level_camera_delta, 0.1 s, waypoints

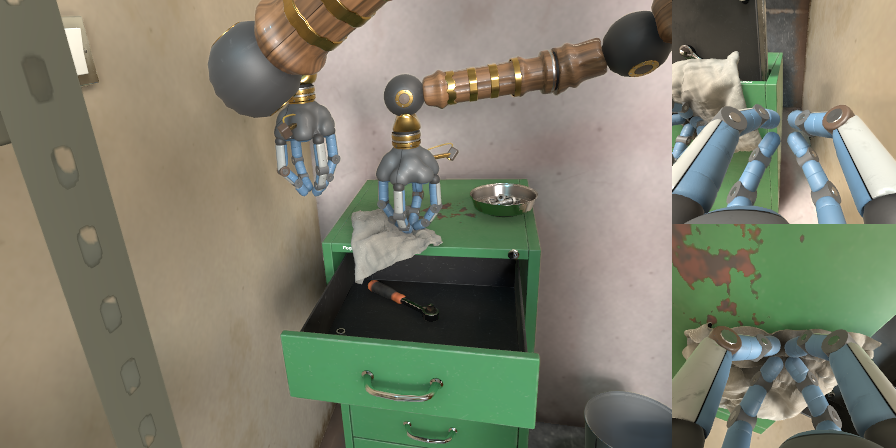R 123 432 1019, 0 100 1, -44 1 -90, 16, tips 0 -20 175, 15 0 174, 0 16 174, -15 0 174. L -83 323 1026, 1 100 -1, -87 0 -49, 21, tips 0 20 179, 20 0 179, 0 -20 179, -20 0 179. Camera 1297, -4 38 93, 100 10 0

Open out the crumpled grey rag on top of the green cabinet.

R499501497500491500499t500500500i500501500m500499499r501500499 L500500499501501501501t500501500i500500500m500500500r500500500
